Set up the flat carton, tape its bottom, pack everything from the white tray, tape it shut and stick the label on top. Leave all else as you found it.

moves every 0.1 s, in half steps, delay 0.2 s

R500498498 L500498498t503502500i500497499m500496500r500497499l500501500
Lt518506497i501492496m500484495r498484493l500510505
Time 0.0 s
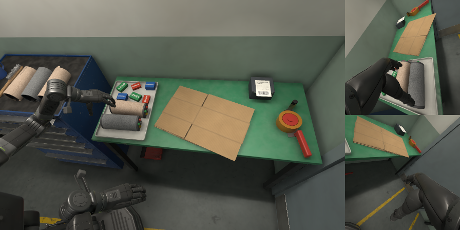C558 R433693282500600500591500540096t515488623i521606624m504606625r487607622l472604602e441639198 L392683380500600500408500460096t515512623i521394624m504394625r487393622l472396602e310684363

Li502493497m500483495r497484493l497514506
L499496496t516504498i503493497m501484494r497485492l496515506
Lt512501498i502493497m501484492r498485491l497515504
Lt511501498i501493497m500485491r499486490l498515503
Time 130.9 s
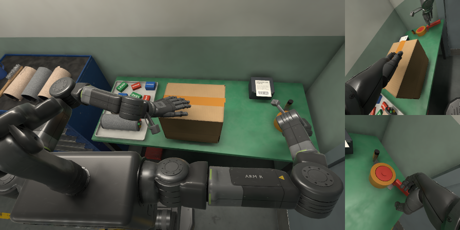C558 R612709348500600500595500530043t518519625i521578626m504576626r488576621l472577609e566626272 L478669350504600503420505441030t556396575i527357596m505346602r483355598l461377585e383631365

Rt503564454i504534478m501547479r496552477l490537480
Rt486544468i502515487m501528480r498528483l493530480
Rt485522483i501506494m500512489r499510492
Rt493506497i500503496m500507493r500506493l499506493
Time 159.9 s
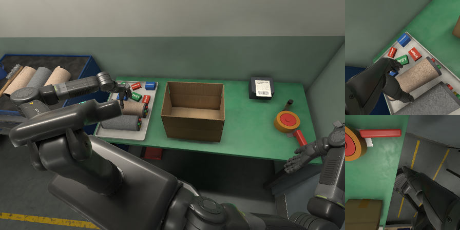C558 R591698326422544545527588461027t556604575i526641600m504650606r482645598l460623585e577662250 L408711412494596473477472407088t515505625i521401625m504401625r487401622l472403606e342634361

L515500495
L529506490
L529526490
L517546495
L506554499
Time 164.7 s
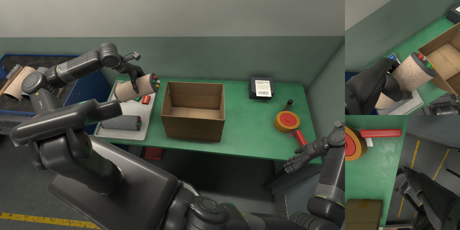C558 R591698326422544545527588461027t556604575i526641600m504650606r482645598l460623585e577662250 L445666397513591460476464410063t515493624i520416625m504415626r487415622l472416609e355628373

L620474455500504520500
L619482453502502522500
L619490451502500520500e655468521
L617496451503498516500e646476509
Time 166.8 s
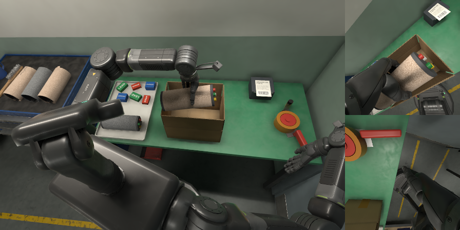C558 R592699326422544545527588461027t556604575i526641600m504650606r482645598l460623585e577662249 L503664374494591459486459410063t515493624i520416625m504415626r487415622l472416609e424618385

L503510495491500504500
L507534493482500503500
L507556493478502504500
L505582495484502503500
L499594496e502552500
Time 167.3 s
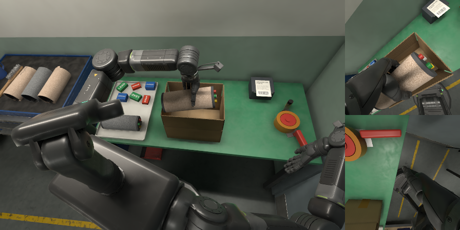C558 R592699326422544545527588461027t556604575i526641600m504650606r482645598l460623585e577662249 L504667373493588454486453413063t515493624i520416625m504415626r487415622l472416609e426620385

L498602498t500458491r501507499l500502500e502550500
L496602499e502550498
L498604498e503554495
L498600498e506552491
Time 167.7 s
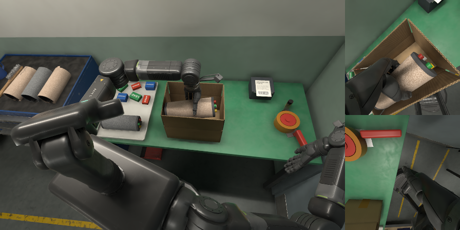C558 R592699326422544545527588461027t556604575i526641600m504650606r482645598l460623585e577661249 L505685372491585448486447416063t515493624i520416625m504415626r487415622l472416609e426631385

L498600500e508552488
L498596500e510548488
L498580500e508542488
L496564499e506536489
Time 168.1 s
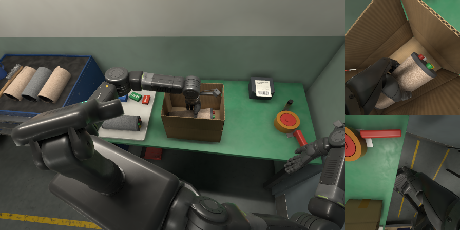C558 R592698326422544545527588461027t556604575i526641600m504650606r482645598l460623585e577661249 L505707372491585448486447416063t514493624i520416625m504415626r487415622l472417609e427642384

L498544500e506524491
L498536498e507518493
L498522500e507512495
L498512500e501508496
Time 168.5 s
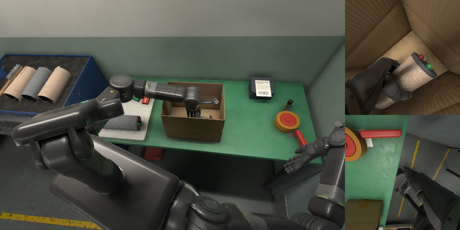C558 R592699326422544545527588461027t556604575i526641600m504650606r482645598l460623585e577662249 L505722372491585448486447416063t514493624i520416625m504415626r487415622l472417609e428650382

Le502502498
L496498501
L496496501
hold
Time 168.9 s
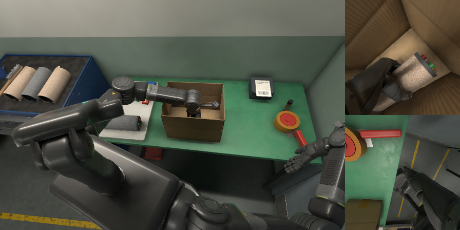C558 R592699326422544545527588461027t556604575i526641600m504650606r482645598l460623585e577662249 L505726372491585448487447416063t516494624i520416625m504416625r488416621l472417609e429652381

hold
L498498498500500498500t499478498i500512499m501506499r500503500
Lt501500500i500501500m500501500r500501500l500500501
Lt500501500i500499500m500499500r500499500l500499500
Lt499501500i500498500m500498500r500498500l500498500
Lt499501500i500498500m500498500r500497500l500497499
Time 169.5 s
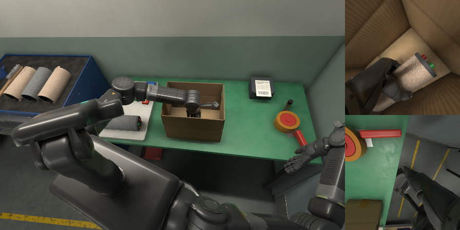C558 R592699326422544545527588461027t556604575i526641600m504650606r482645598l460623585e577662249 L505726372491585448487447416064t517495624i520415625m504415625r488416621l472417609e429652381

L496498501t500501500i500497500m500497500r500496500l500496500
Lt499506500i500492500m500492500r500492500l500491498
Lt499510499i501489500m500488500r500489500l500488496
Lt498509499m500491500
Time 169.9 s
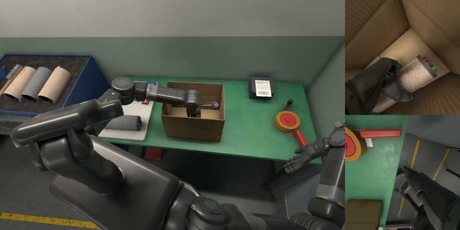C558 R592699326422544545527588461027t556604575i526641600m504650606r482645598l460623585e577662249 L505726372491585448486447416071t516498624i520413625m504413625r488413621l472413609e428652381

Lt499503500r500495500
Lt500499501
Lt500497501
Li501498500
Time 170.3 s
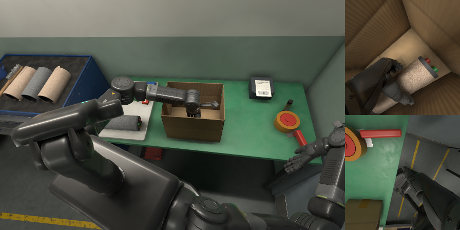C558 R592699326422544545527588461027t556604575i526641600m504650606r482645598l460623585e577662250 L505726372491585448486447416090t515508624i521403626m504402625r488402621l472402605e428652381

Li501497500
L498482498
L498454498
L498414500e497452515
L498380500i500501500
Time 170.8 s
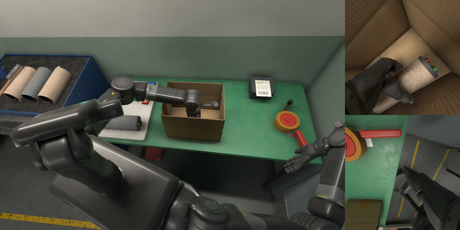C558 R592699326422544545527588461027t556604575i526641600m504650606r482645598l460623585e577662250 L505725372491585448486447416088t515505625i521401626m504402625r488401621l472401605e428652381

L498358498
L498352498
L498352498e501424508
L496352499498502500500e503422504
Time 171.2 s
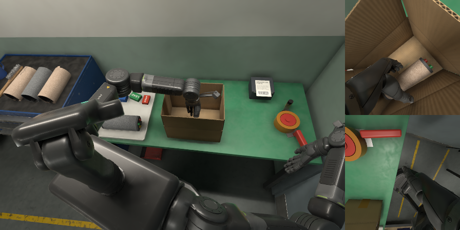C558 R592699326422544545527588461027t556604575i526641600m504650606r482645598l460623585e577662249 L505704372492585448486447416088t515505625i522401626m504402625r488401621l472401605e426641384

L480368504496512501500e491434504
L457394510494530499500e465450507
L434430517492544500500
L426450518491550498500
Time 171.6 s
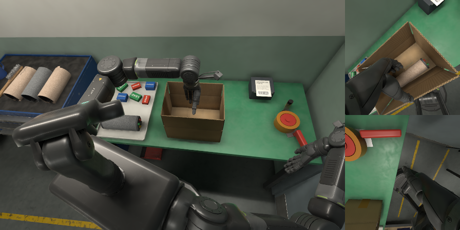C558 R592698326422544545527588461027t556604575i526641600m504650606r482645598l460623585e577662249 L504676373490585448484447417088t515505625i521402626m504402625r488401621l472401605e425626385

L424468519489552498500
L424472519489554496500
L426474516489554496500
L426478516491554494500
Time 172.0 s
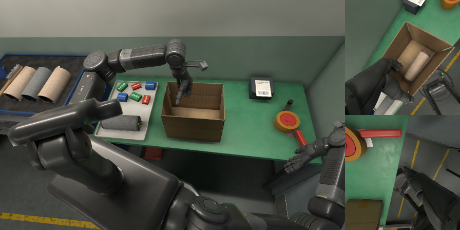C558 R592699326422544545527588461027t556604575i526641600m504650606r482645598l460623585e577661250 L490665376474582449458443429088t515505625i521402626m504402625r488401621l472401605e414623388

L426480516491552494500
L425486514491552494500
L427492514488552492500
L427496514488554492500
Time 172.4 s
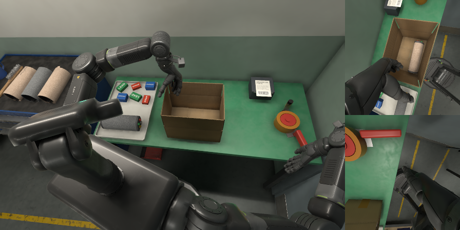C558 R592699326422544545527588461027t556604575i526641600m504650606r482645598l460623585e577661250 L475660380460580455434441453088t515505625i521402626m504402625r488401621l472401605e401624388

L429502512488552490500
L430508509488552490500
L432514509488552490500
L434518508488552488500
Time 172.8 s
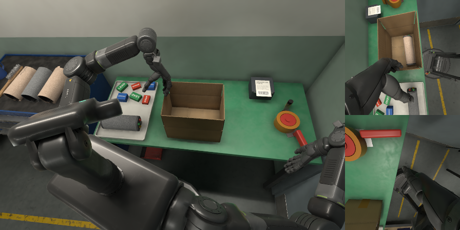C558 R592699326422544545527588461027t556604575i526641600m504650606r482645598l460623585e577661250 L461660383450580466419443484088t515505625i522402626m504402625r488401621l472401605e391627387

L436524508486550488500
L436530508485550487500e457518488
L436536506485550487500
L438538506485550485500
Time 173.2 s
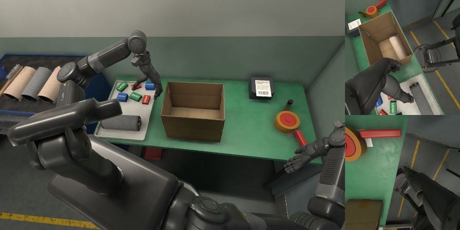C558 R592699326422544545527588461027t556604575i526641600m504650606r482645598l460623585e577661250 L448663385446581477416449519088t515505625i522402626m504402625r488401621l472401605e382632385

L442540503483548485500
L442546505483548483500
L443550503483548483500
L443552503484548481500
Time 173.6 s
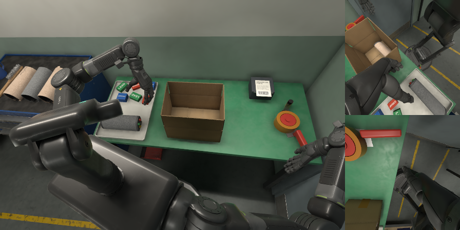C558 R592698326422544545527588461027t556604575i526641600m504650606r482645598l460623585e577662250 L437671387448584486423462551088t515505625i522402626m504402625r488401621l472401605e374636383

L443552503484546481500
L442552503482546479500
L442554503481546477500
L441554501483546475500
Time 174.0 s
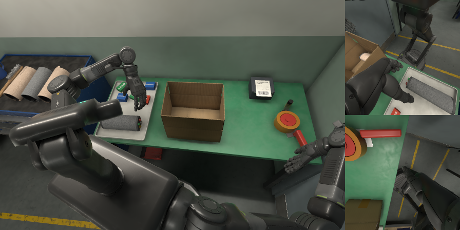C558 R592698326422544545527588461027t556604575i526641600m504650606r482645598l460623585e577662250 L426682388456589491440478577088t515505625i521402626m504402625r488401621l472401605e368642379

L441554501485544474500
L441554501485544472500
L441552501485544472500
L439552499484542470500
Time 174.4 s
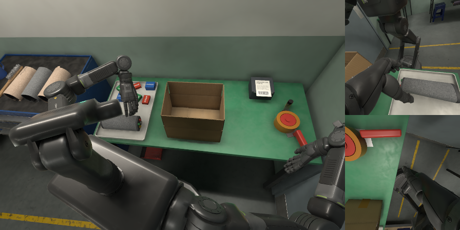C558 R592698326422544545527588461027t556604575i526641600m504650606r482645598l460623585e577662250 L415693389469595492465496594088t515505625i521402626m504402625r488401621l472401605e362645375

L441550499484540468500e474502483
L443550499484538468500
L453540499489534474500
L465528499492524481500
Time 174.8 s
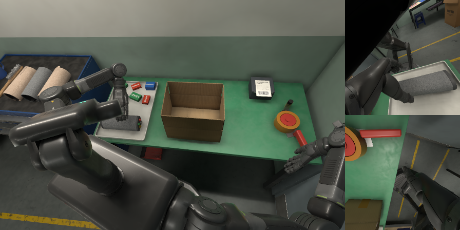C558 R592699326422544545527588461027t556604575i526641600m504650606r482645598l460623585e577662250 L404704389485598488494511599088t515505625i521402626m504402625r488401621l472401605e357647371

L480516500496514489500
hold
L498500498
L500498498500500500500
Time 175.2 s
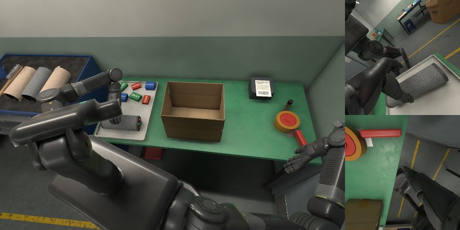C558 R591698326422544545527588461027t556604575i526641600m504650606r482645598l460623585e577662250 L397710388497599483513517598088t515505625i521402626m504402625r488401621l472401605e354648369

hold
L498498500
L486500503
L474504503
L474522503
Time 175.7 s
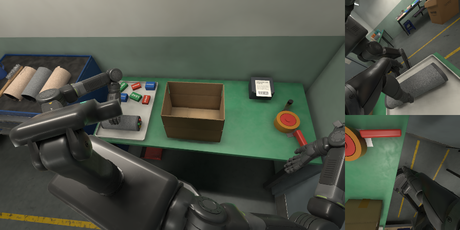C558 R591698326422544545527588461027t556604575i526641600m504650606r482645598l460623585e577662250 L397711388498598483514517597088t515505625i521402626m504402625r488401621l472401605e354648369

L482542501
L492548501
L498542500
L500536500
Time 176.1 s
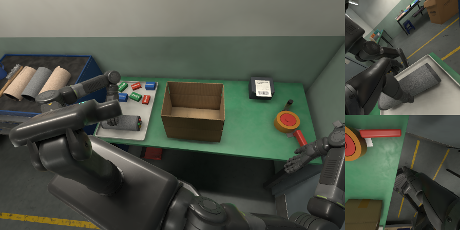C558 R591698326422544545527588461027t556604575i526641600m504650606r482645598l460623585e577662250 L392716389498598483514518597088t515505625i521402626m504402625r488401621l472401605e353649368

L500536498
L500536498
L500534498
L500526500
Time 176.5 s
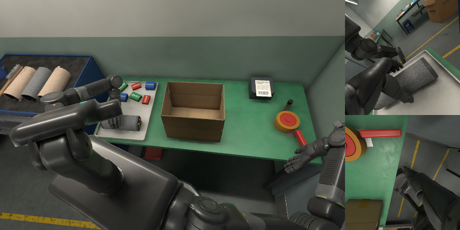C558 R591698326422544545527588461027t556604575i526641600m504650606r482645598l460623585e577662250 L392724389498598483514518597088t515505625i521402626m504402625r488401621l472401605e355652368

L500514500
L500506500
hold
hold
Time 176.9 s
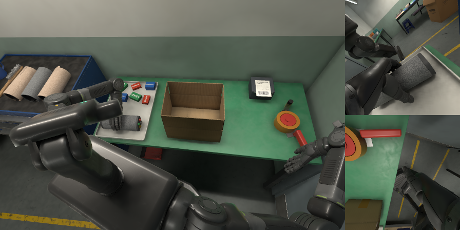C558 R591698326422544545527588461027t556604575i526641600m504650606r482645598l460623585e577662250 L392729389498598483514518597088t515505625i521402626m504402625r488401621l472401605e357655369

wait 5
L500500500t500496500i500504500m500505500r500506500l500515504
L500502500
Lt500496500i500504500r500506500l500513503
Lt500496500i500503500m500505500r500506500l500503501
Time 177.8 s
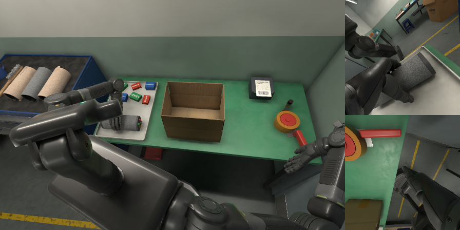C558 R591698326422544545527588461027t556604575i526641600m504650606r482645598l460623585e577662250 L393729389498598483514517597084t515503625i521404626m504404625r488404621l472409608e357655369

Lt500496500i500504500m500505500r500506500
Lt500496500m500505500r500505500
Lt500497500i500503500m500505500r500501500
Lt500497500i500503500m501500500
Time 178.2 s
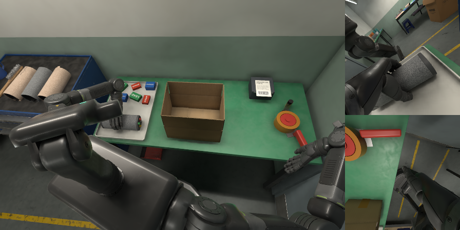C558 R591698326422544545527588461027t556604575i526641600m504650606r482645598l460623585e577662250 L393729389498598483514517597074t515498625i521409626m504410625r488411621l472413609e357655369

Lt500497500i500504500m500499500r500499500
Lt500497500
Lt500496500i500499500m500499500
Lt500494500i500502500m500502500r500501500
Lt501479498i499511499m500507499r500503500l500501500
Lt502464494i499519499m500511499r500505500l500502500
Lt503460492i499521498m500511498r500506500l500503501
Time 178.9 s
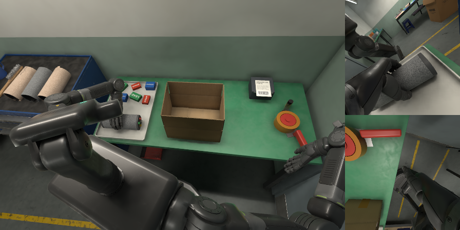C558 R591698326422544545527588461027t556604575i526641600m504650606r482645598l460623585e577662250 L393729389498598483514517597067t515493625i521412626m504411625r488411621l472414609e357655369

Lt503459490i500524497m501513498r500506500l500504501
Lm501514498
Lt501460490l500502500
Lr500506500
